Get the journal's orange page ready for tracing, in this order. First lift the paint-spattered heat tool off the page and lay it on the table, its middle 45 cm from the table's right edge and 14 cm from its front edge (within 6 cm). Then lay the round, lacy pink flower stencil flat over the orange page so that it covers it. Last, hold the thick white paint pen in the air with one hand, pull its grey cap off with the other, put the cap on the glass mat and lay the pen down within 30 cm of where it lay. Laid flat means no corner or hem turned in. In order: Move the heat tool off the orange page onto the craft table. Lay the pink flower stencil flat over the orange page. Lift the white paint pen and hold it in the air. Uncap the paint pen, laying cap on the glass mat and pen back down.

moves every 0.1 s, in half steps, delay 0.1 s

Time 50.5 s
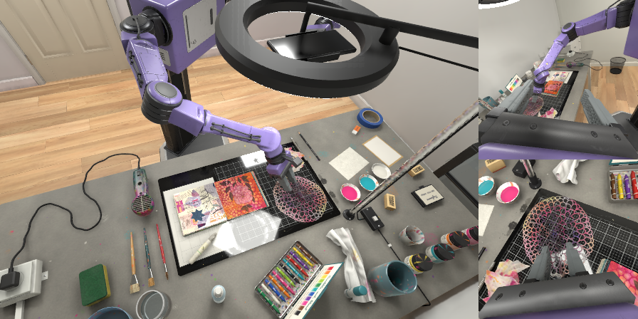C555 R558690353549581468445500416032e454611370 L559616445436524427439542567094e555576555

hold
hold
hold
R500516498500502500497
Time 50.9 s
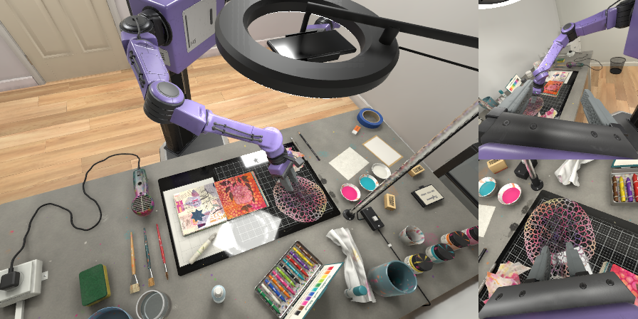C555 R559690353549581468446500416032e456611371 L559616445436524427439542567094e555576555

R501530496500504500500
R501540496500506500500
R503540496500506500500
R500536498
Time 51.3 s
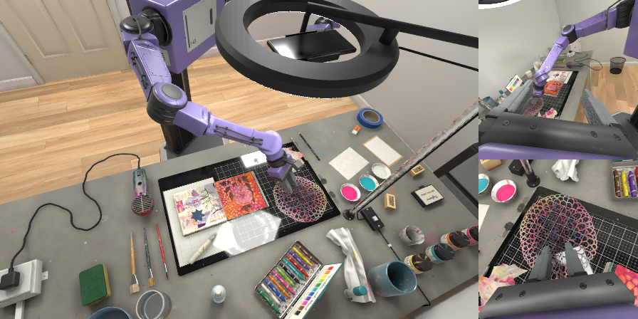C555 R559695352548581467444500417029e457613372 L559616445436524427439542567094e555576555

R500530498
R500518500
hold
R500500500500500500497
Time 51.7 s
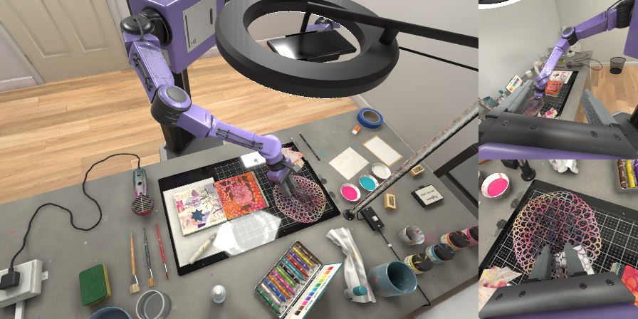C555 R560700352548581467443500418029e459616373 L559616445436524427439542567094e555576555

R500500500500500500490
R500502500500500500490
hold
hold
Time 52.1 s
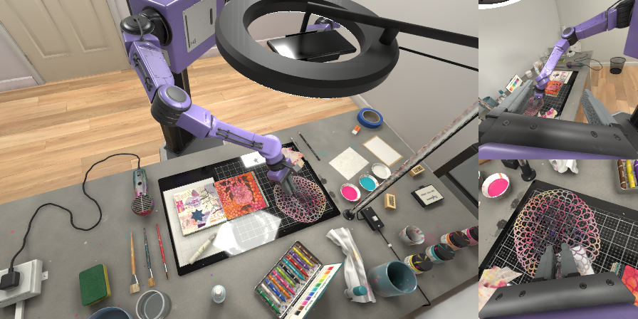C555 R560700352548581467443500418016e459616373 L559616445436524427439542567094e555576555

R500502500500500500492
hold
R500502500
R500500500
R500496500
R500486500
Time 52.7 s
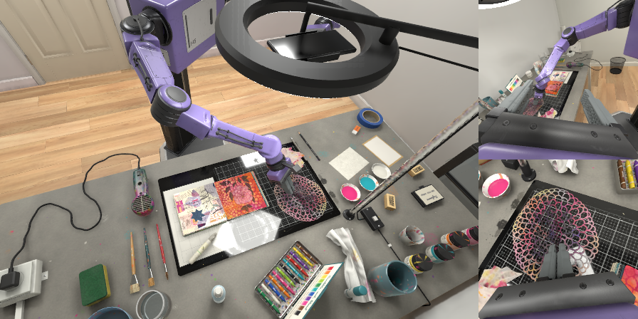C555 R560700352548581466443500418006e459616373 L559616445436524427439542567094e555576555

R500476500
R500466500
R500460500
R500456500
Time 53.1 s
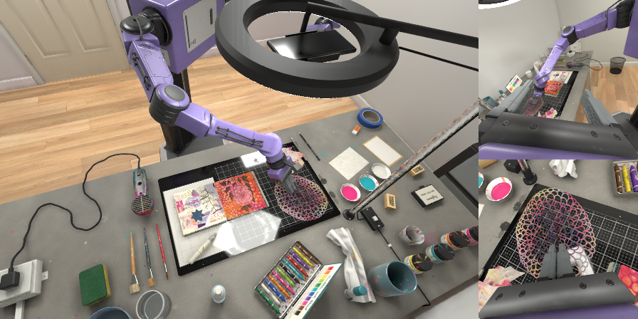C555 R560696352548581467443500418006e458614372 L559616445436524427439542567094e555576555

R500456500
R500462500
R500468500
R500480500
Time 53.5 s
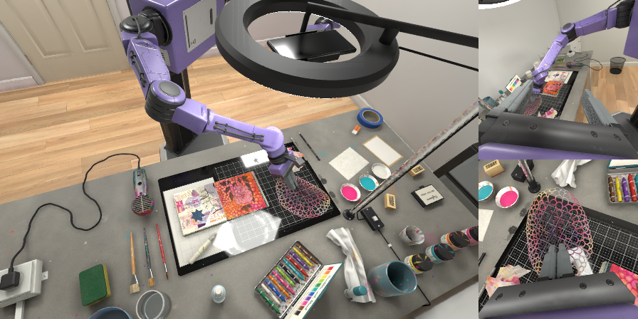C555 R560689352548581467443500418006e457610371 L559616445436524427439542567094e555576555

hold
hold
hold
R484496499
